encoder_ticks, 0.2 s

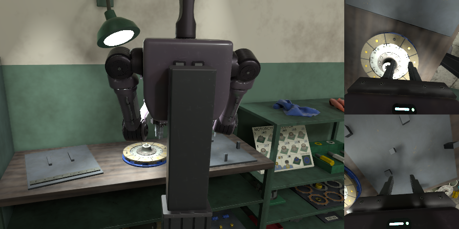R joints 22 -4 17 77 -55 -102 48, 537 -236 127, 0 0 -100, -14 -99 0, 45. L joints 13 -8 -14 87 -23 -102 -30, 496 62 136, 1 0 -100, -92 -38 -1, 35. Torso joints 875. Base. Camera -927 139 689, 95 -10 -29, -9 -100 3
2300,2002,2239,2923,1422,885,2596,45,2201,1957,1893,3034,1784,889,1710,35,875,0,0,2048

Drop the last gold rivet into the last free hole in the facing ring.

2300,2003,2238,2921,1423,887,2597,45,2097,1967,1874,3156,1784,862,1688,35,875,0,0,2048
